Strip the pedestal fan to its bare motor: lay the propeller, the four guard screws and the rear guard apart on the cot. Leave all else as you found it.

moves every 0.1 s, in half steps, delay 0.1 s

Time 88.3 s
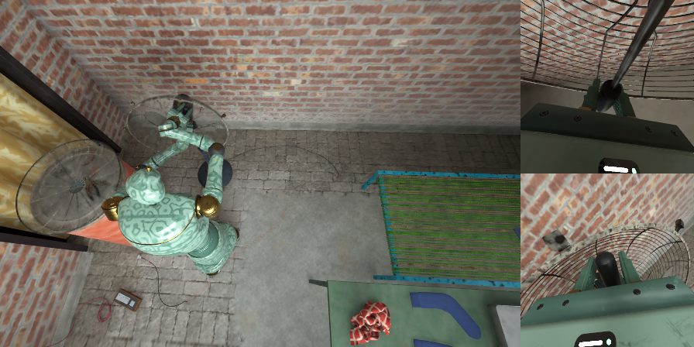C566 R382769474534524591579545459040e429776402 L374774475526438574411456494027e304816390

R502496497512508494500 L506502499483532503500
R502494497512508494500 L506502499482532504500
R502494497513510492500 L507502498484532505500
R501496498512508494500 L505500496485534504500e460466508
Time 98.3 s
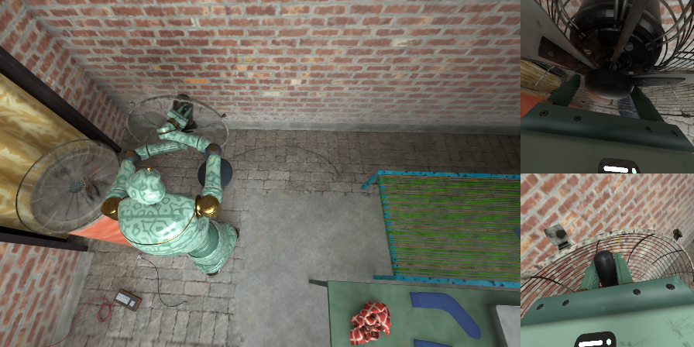C566 R382769475544510589579544457026e425778402 L346836472465559573590543508072e303789399

hold
hold
L501500498500500500492
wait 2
R499498504506486499500
R497496508511472498500
R499496509515468496500
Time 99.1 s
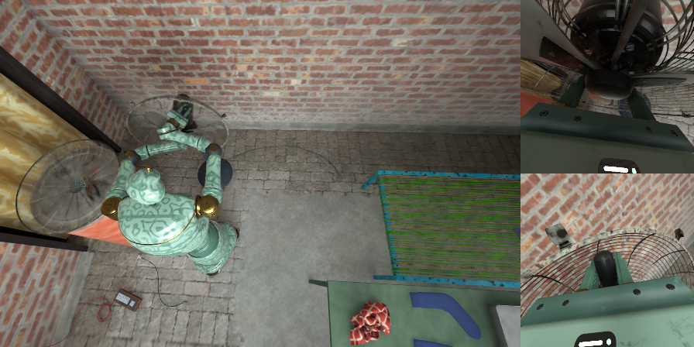C566 R382769476538507592581545464026e431776402 L346836472465559573590543508072e303789399

R497496508515468496500
R495494506514468495500
R495496506512468497500
R496496505514466498500e554480487
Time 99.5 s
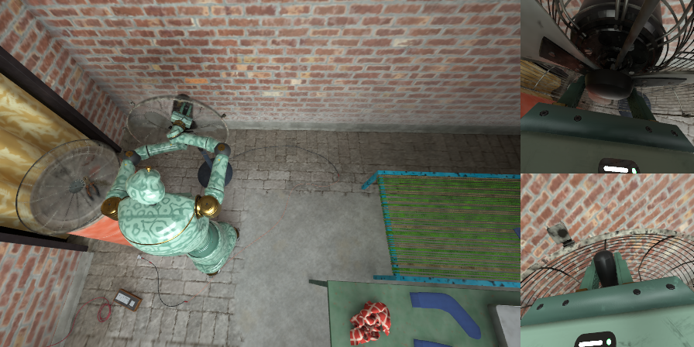C566 R381768478515496599588545489026e443774400 L346836472465559573590543508072e303789399

R496496505514466498500
R496496505514468495500
R495496504514468495500
R496496502515468496500
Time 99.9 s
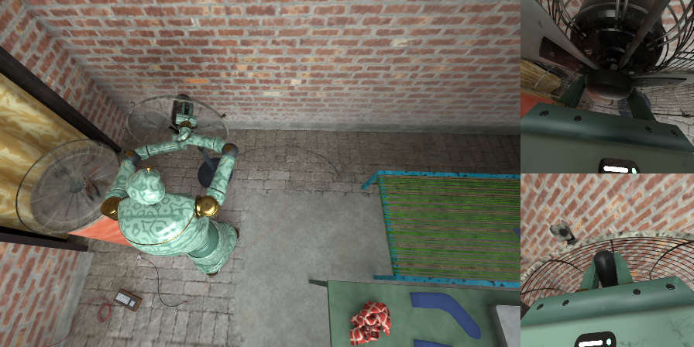C566 R380768479493486599589544512026e451771398 L346836472465559573590543508072e303788399

R497498500514470498500
R497498500508480499500
R500498500
hold
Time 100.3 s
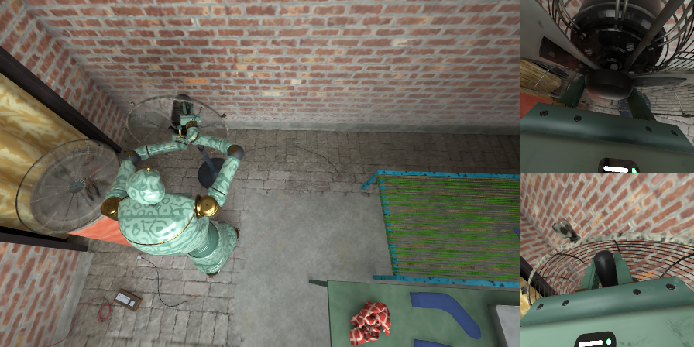C566 R379768480473478594585540534026e458771395 L346836472465559573590543508072e303788399

hold
R503498500494514501500
R506500499489528502500
R504502498485532504500
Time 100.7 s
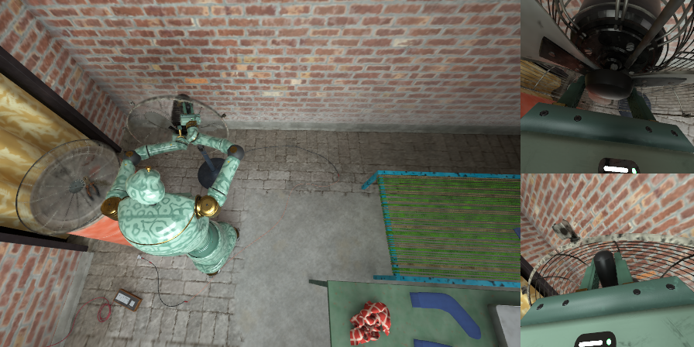C566 R380767480477479595586541530026e457771395 L346836472465559573590543508072e303788399

R505502496485532504500e454498516
R507502498485534504500
R507502498486534502500
R506504495486532502500
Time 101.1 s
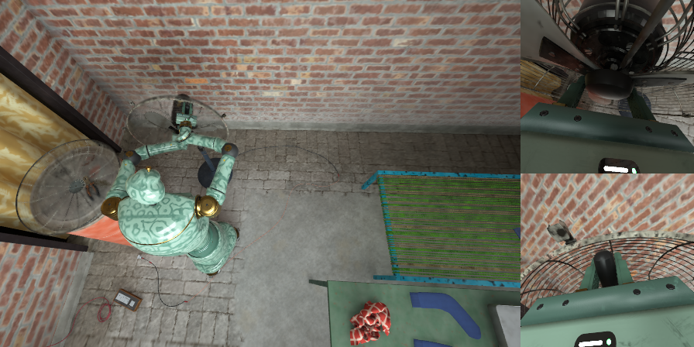C566 R381768479503491600590545501026e446772399 L346836472465559573590543508072e303789399

R506504495485532504500
R506502495485534504500
R505502494486534502500
R506502492488532503500
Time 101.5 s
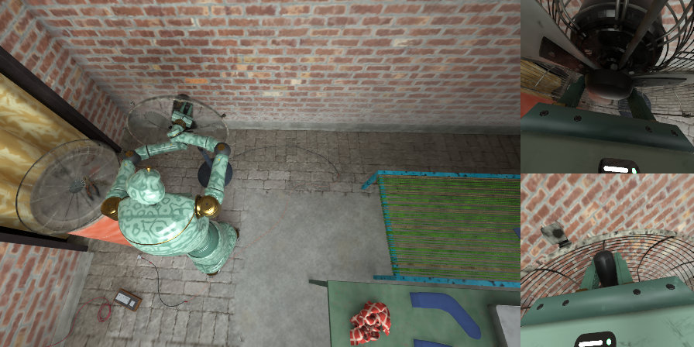C566 R382769478527503596586544474026e434775401 L346836472465559573590543508072e303789399

R506502492488530503500e444504502
R503502492492518501500
R501498496497506500500
hold
